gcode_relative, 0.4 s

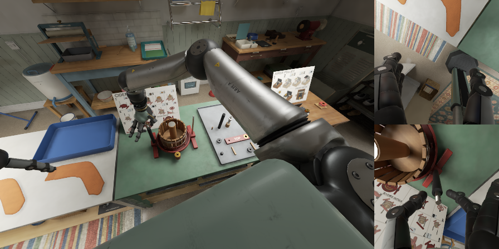R 613 11 1020, -1 3 -100, -52 85 3, 37, tips 0 -28 145, 23 101 131, 0 26 147, -23 101 131. L 406 387 1217, -6 20 -98, 24 -95 -21, 126, tips 0 76 145, 23 -74 147, 0 -74 147, -23 -74 147. Base. Head -24 52. Camera 140 -13 1594, 55 -26 -79, -41 -91 2

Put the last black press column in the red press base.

T1 G91 G1 X-3.8 Y-43.1 Z54.3 A0.2 B-0.3 C-0.4 S38.0
T2 G91 G1 X-0.4 Y0.0 Z0.1
